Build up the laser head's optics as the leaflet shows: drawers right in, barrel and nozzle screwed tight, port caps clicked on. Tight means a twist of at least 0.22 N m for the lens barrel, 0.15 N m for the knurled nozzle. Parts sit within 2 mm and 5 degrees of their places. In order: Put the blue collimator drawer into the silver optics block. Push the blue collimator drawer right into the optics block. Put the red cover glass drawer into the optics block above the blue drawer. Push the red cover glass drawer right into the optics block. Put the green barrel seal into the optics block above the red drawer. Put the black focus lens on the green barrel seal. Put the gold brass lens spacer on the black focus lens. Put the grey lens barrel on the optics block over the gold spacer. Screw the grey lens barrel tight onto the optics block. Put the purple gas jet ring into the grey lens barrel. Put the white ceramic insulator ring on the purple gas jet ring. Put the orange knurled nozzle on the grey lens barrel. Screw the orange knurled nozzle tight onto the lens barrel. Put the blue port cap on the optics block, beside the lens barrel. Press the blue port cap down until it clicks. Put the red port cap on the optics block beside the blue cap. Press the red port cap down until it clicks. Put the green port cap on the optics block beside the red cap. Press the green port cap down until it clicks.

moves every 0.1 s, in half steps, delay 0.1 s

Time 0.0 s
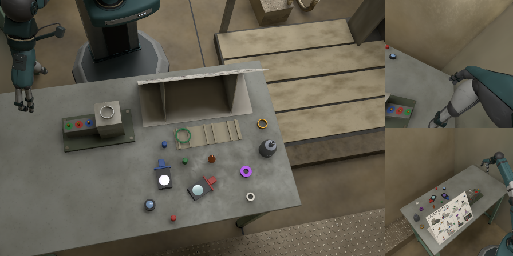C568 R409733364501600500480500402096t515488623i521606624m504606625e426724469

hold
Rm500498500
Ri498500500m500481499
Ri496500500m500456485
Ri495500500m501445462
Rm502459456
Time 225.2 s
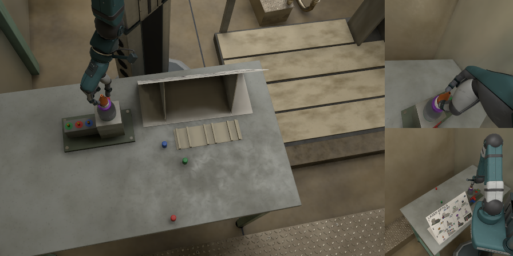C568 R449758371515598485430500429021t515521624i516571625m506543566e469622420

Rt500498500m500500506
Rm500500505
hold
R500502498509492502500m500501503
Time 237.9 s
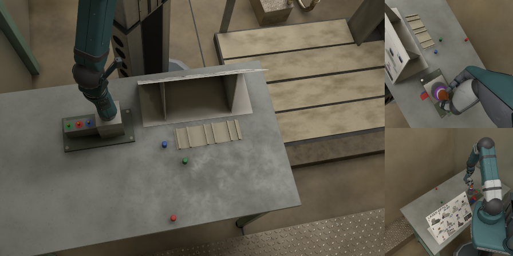C568 R449760370489580559514560421012t513528624i515564625m507545563e471631411

R486500503500610500500
R487500507500610500500
R489500508502610500500t506522493
R490500510502610500500
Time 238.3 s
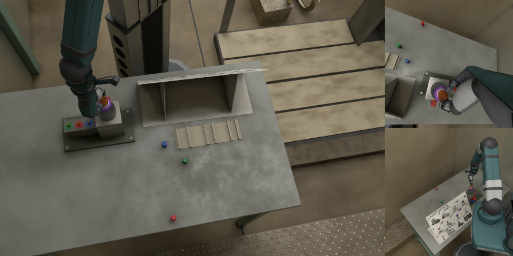C568 R448760370532580551458560432012t513527624i515564625m507545563e466631413

R493500514502610500500
R497500515502610500500
R499500515502610500500
R503500516502610500500
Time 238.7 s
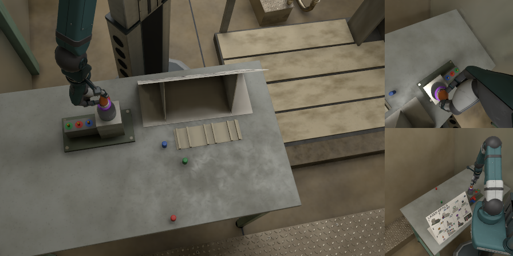C568 R447760372560580504420560494012t514528624i515564625m507545563e465628417

R505500515502610500500
R509500514502610498500
R511500512502610498500
R512500510502610498500
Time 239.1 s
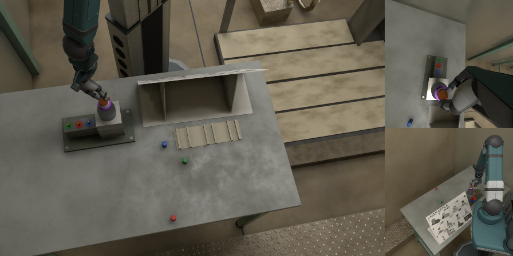C568 R448760373543580458442560555012t515528624i515564625m507545563e466624419

R516500507502610500500
R515500505500606500500
R515500501500600500500
R512500500500582500500
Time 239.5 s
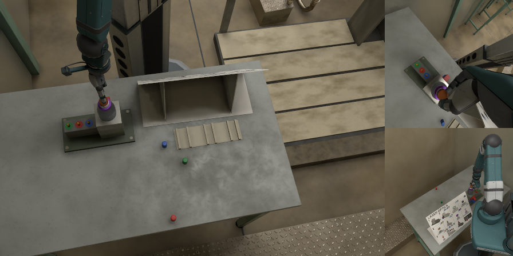C568 R450760374506580440492560579012t516528624i515564625m507545563e471623419

R510500498500562500500
R504500499500536500500
hold
R500500500
